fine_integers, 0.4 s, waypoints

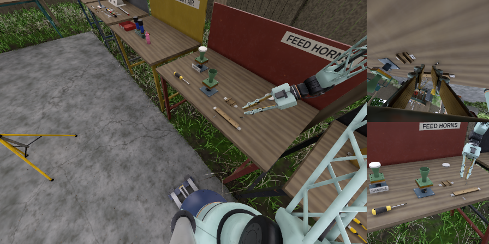R 707 88 60, -23 67 -71, -82 -52 -22, 26. Camera 42 241 710, 49 25 -84, 45 -89 0
70708,8801,6022,-22336,11050,7334,2582

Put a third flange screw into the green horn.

68635,5796,5010,-19416,15046,9036,2583
